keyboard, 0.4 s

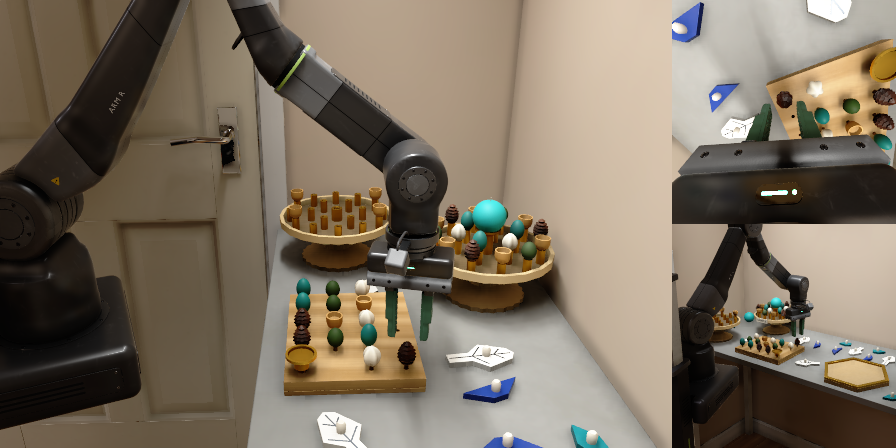R 97 467 740, 0 100 0, -97 0 23, 33. Base. Camera 559, 0 39 92, 100 1 0

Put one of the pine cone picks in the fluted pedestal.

> a1 f13 w1
